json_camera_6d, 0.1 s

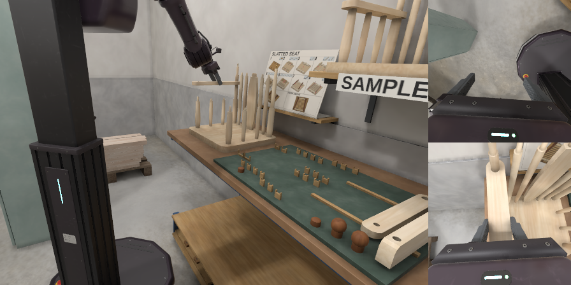R 19 -339 1346, 43 73 54, 52 29 -81, 45. L -646 31 1105, -25 90 35, 84 38 -38, 110. Base. Camera 1162, 3 -95 -32
{"right": {"position": [0.019, -0.339, 1.346], "rotation": [0.742, -0.623, 0.248, 0.515, 0.293, -0.805], "gripper": 0.045}, "left": {"position": [-0.646, 0.031, 1.105], "rotation": [0.478, -0.198, 0.856, 0.841, 0.384, -0.381], "gripper": 0.110}, "base": [0.000, 0.000, 0.000]}

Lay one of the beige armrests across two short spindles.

{"right": {"position": [0.017, -0.312, 1.355], "rotation": [0.742, -0.623, 0.249, 0.516, 0.294, -0.805], "gripper": 0.036}, "left": {"position": [-0.646, 0.031, 1.105], "rotation": [0.478, -0.198, 0.856, 0.841, 0.384, -0.381], "gripper": 0.110}, "base": [0.000, 0.000, 0.000]}
